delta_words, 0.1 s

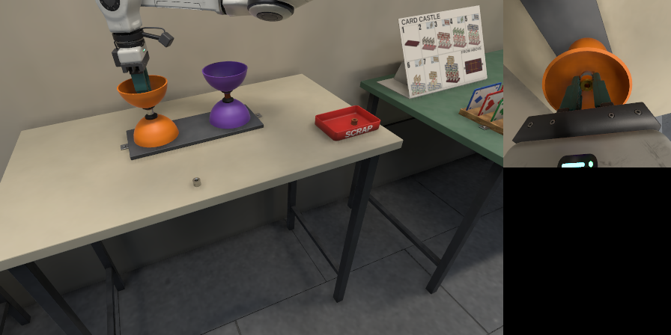R -291 319 747, 0 100 0, 13 0 -99, 24. Base. Camera 461, -3 61 79, 100 5 0

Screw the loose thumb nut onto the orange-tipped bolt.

R down 2 away 1 tipaway 0 open 15 B500500500
